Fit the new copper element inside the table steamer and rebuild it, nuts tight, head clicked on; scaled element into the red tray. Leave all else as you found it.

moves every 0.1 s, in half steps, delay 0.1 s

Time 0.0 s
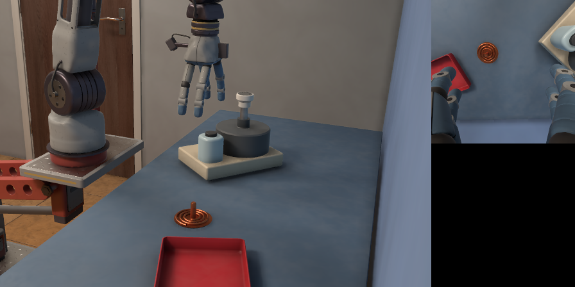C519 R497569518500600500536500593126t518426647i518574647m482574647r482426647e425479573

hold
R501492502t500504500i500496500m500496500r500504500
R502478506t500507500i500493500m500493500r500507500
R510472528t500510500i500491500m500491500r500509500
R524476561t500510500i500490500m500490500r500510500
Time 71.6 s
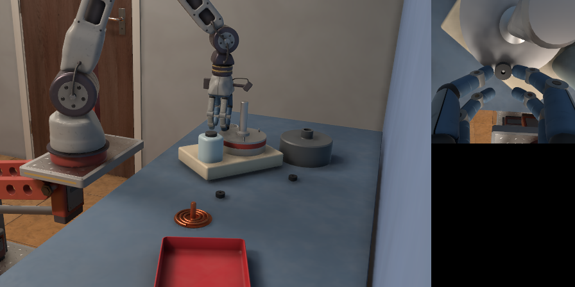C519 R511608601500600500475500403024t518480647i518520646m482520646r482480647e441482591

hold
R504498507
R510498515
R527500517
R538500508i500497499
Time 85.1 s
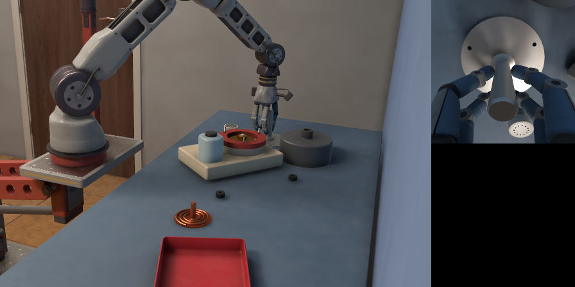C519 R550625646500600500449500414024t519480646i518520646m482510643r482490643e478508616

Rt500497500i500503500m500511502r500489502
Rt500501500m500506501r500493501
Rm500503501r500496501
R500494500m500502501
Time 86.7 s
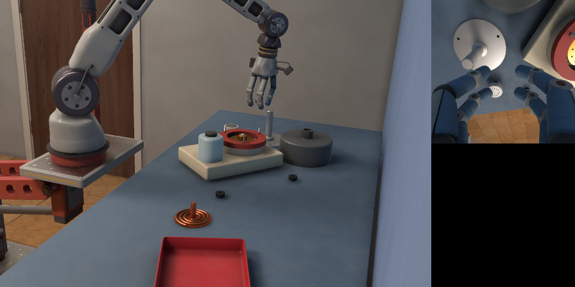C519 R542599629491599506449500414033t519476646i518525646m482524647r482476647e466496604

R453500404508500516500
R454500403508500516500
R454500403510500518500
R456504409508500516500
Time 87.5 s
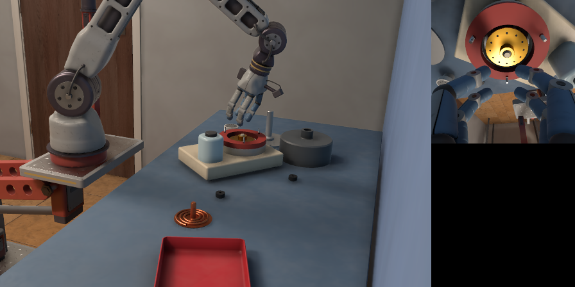C519 R524601595471594518448501414033t519476646i518525646m482524647r482476647e462491586

hold
hold
hold
R500510500
R500520500
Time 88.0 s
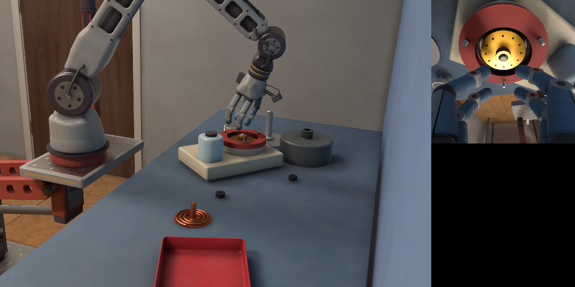C519 R524603594471594518449500414033t519476646i518525646m482524647r482476647e464492585

R502532499
R502534499
R499532498
R498522501
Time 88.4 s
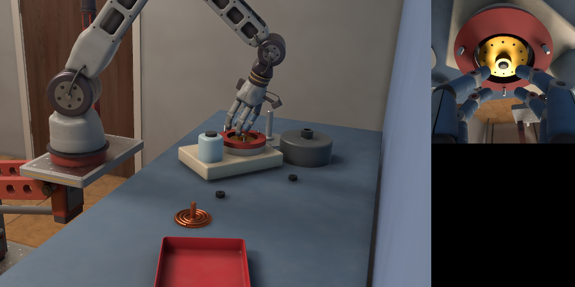C519 R524609594471594518449500414033t519476646i518525646m482524647r482476647e466494585

R500512500
hold
hold
Rt500503500i500498500m500496500r500503500
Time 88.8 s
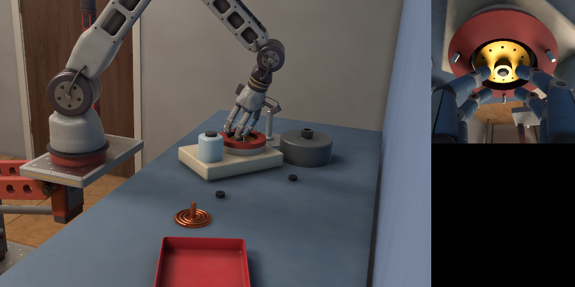C519 R524612594471594518449500414033t519476646i518525646m482524647r482476647e468495585

Rt500506500i500494500m500493500r500507500
Rt500509500i500491500m500495500r500510500
Rt500504500i500491500m500495500r500505500
Rt500498500i500501500m500495500r500505500
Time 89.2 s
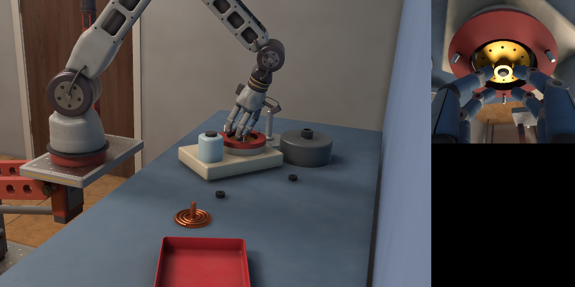C519 R524612594471594518449500414023t519481647i518520647m482519647r482483647e468495585

Rt500504498i500495498m500494498r500504498
Rt500509497i500489496m500490496r500510496
Rt500513496i500483494m500486494r500514494
R500496500t500511496m500489495
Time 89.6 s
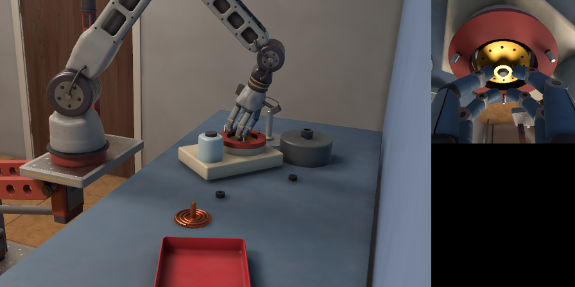C519 R524612594471594518449500414021t519482646i518519646m482510644r482490644e468495585

R500486500t500512496i500483494m500493497
R500476500t500508498i500488497m500499500r500501500
R500470500t500505499i500492498m500503502r500497502
R500464497
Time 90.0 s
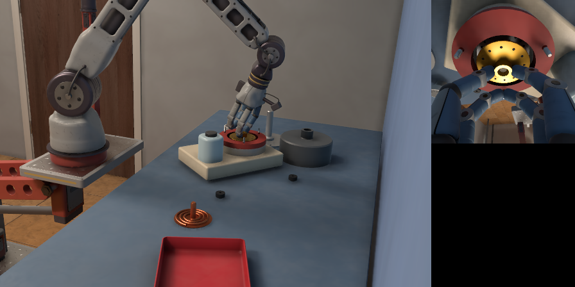C519 R524609594471594518449500414020t519482647i518519646m482507643r482494643e467494585

R502458490t500507498i500490497m500501500r500499500
R506460467t500509497i500489496m500498499r500502499
R512472433t500510496i500487495m500496498r500504498
R516482406t500511496i500485495m500495498r500505498
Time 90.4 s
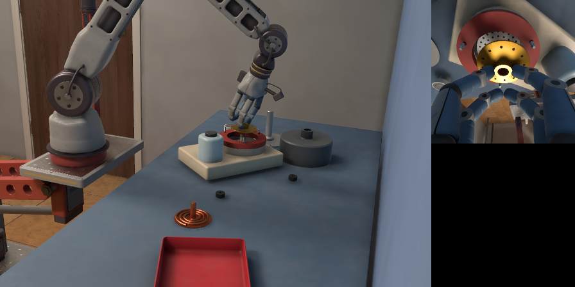C519 R525601590471594518449500414021t519482647i518519647m482508644r482493644e463492584

R517488398500498503500t500512495i500484494m500494497r500506497
R517490395i500483493m500494497r500506497
R519492394r500506497
R517502395
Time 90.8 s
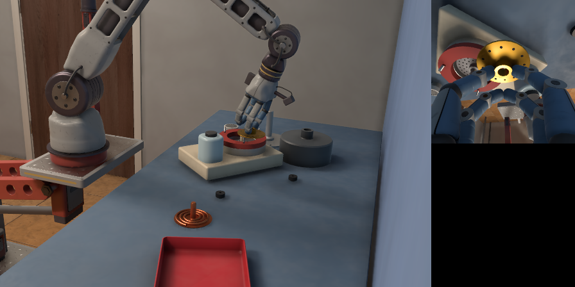C519 R528598569470594518449500414020t519483647i518518646m482506643r482494643e466494576

R517522398
R516546412
R512572436
R507592461499500498500
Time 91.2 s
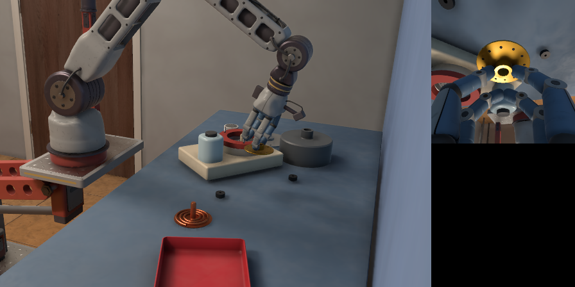C519 R531604549470594518449500414020t519483647i518518646m482506643r482494643e471499566

R502600480
R501592494
R500572500
R500548500
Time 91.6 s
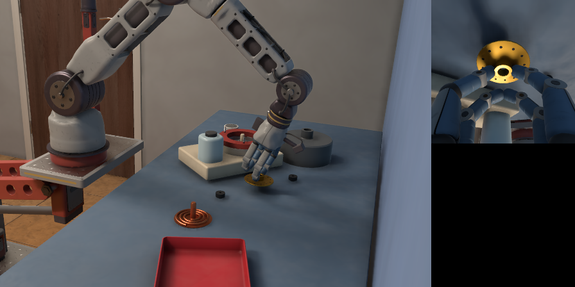C519 R532624546470594518449500414020t519483647i518518646m482506643r482494643e479508561

R500528500
R500516500
hold
hold
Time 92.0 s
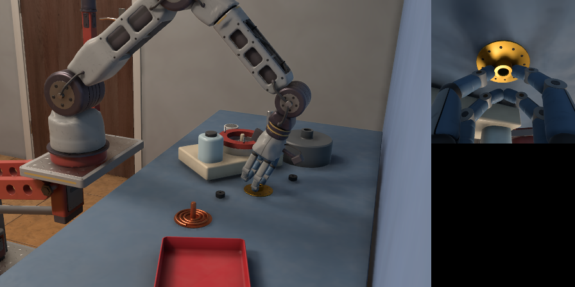C519 R532629545470594517449500414020t518483646i518518646m482506643r482494643e482511560

hold
Rt500506498i500491497m500497499r500503499
Rt500499500i500499500m500499500r500501500
Ri500501500m500501500r500499500
hold
Rt500499500i500501500m500501500r500499500
Ri500501500m500501500r500499500
Rt500495500i500505500m500505500r500495500
Rt500492500i500508500m500512502r500487502
Rt500492500i500508500m500513503r500486503
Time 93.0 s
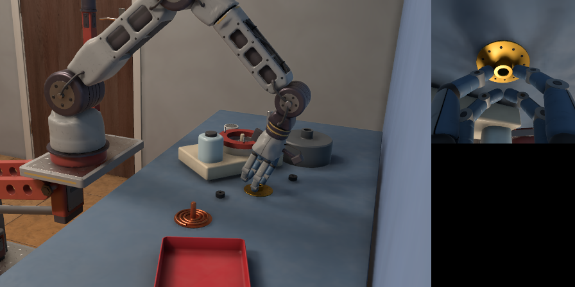C519 R532629546471594517449500414026t518480647i518521646m482509643r482491643e482511560

Rt500494500i500507500m500511503r500489503
Rr500494502
Rt500500499i500501500m500504501r500496501
Rt500501500i500499500m500500499r500500499
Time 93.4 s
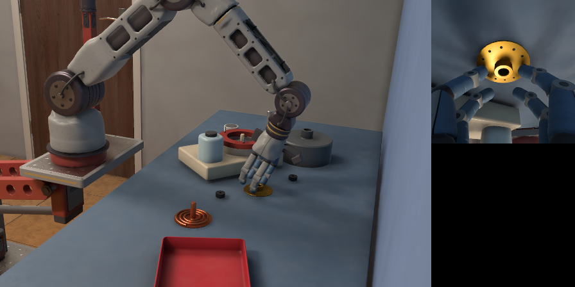C519 R532629546470594517449500414042t518471647i518529646m482522646r482478646e482511560

Rt500509498i500488497m500489496r500511496
Rt500518495i500473492m500475490r500525490
Rt500527489i500462483m500465482r500535482
R500494500t500495502i500506503m500512504r500488504
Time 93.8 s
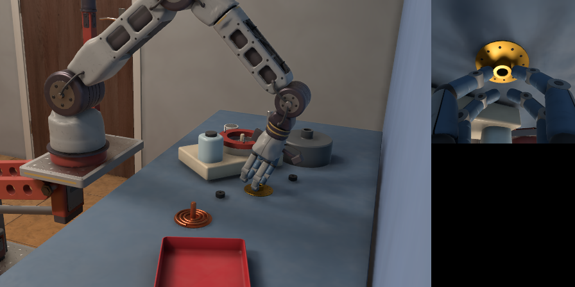C519 R532629546470594517449500414020t518481644i518517643m482507640r482493640e482511560

R500482500t500493503i500510504
R500458503t500492503i500512504
R499432506t500496501i500506501
R498414520t500501500i500501500
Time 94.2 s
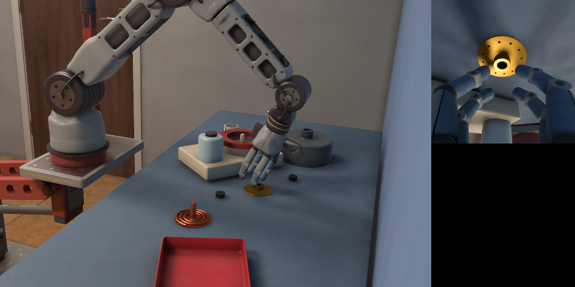C519 R532624546471594517449500414036t518474647i518526647m482523646r482477646e480509561

R495410538i500498499
R490418560
R487436578
R484456594
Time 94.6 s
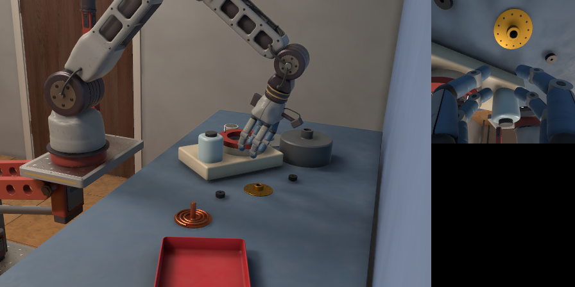C519 R530607555471594517449500414034t518476647i518525646m482524646r482476647e472500567

R484472601
R483480605
R483484605
R483496602
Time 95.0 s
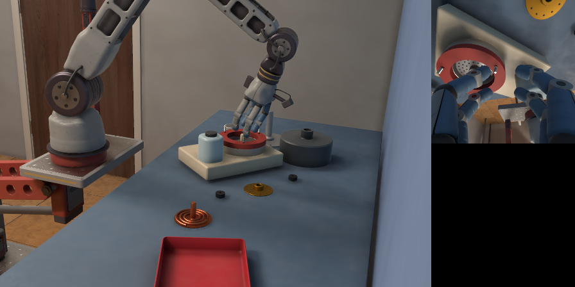C519 R527601576471594517449500414034t518476647i518525646m482524646r482476647e466494577

R483518596
R487538575
R491550543
R497552515
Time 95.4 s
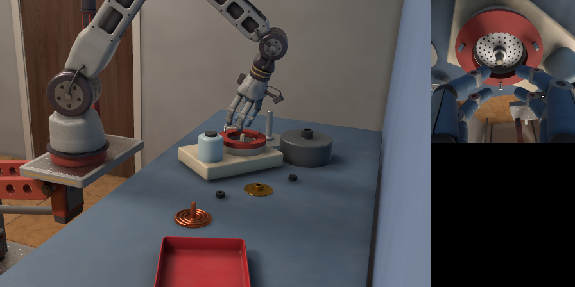C519 R524605593470594517449500414033t518476647i518525646m482524646r482476647e464492585

R500540503
R500524500
hold
R500502500
